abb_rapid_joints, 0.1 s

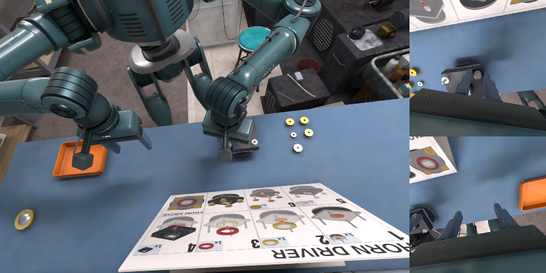R joints 103 47 -92 108 -79 95 -99, 428 -190 164, -1 0 -100, -34 -94 1, 72. L joints 83 17 -82 83 82 -95 22, 496 39 78, 1 0 -100, -68 -74 -1, 27. Torso joints 379. Base. Camera 705 -56 587, -45 8 -89, 41 90 -13
T_ROB_R: MoveAbsJ [103.1,47.1,-91.9,108.1,-78.5,95.1,-98.8], vmax, fine, tool0;
T_ROB_R: g_MoveTo 72.0;
T_ROB_L: MoveAbsJ [83.2,17.0,-81.7,82.7,82.3,-95.4,22.3], vmax, fine, tool0;
T_ROB_L: g_MoveTo 27.0;
Set_torso [378.5];
Set_base [0.0,0.0,0.0];

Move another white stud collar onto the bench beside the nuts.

T_ROB_L: MoveAbsJ [83.1,16.9,-81.5,82.3,82.7,-95.4,21.9], vmax, fine, tool0;
T_ROB_L: g_MoveTo 9.0;
Set_base [-0.1,0.0,0.0];
